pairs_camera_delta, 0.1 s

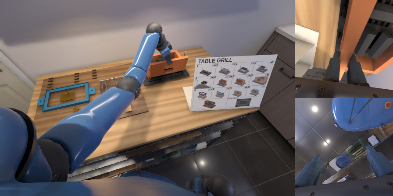R 242 428 615, 0 59 81, -97 -19 14, 94. L 131 -227 797, 44 41 80, -30 -77 56, 20. Base. Camera 1529, 0 -59 -81

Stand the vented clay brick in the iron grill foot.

R: position x=+0 y=+0 z=+0 | L: position x=-3 y=+6 z=+10 rotation rx=+0.0 ry=+0.1 rz=-0.1 grip=-10 | base forward=+0 left=+0 turn_left=+0.0
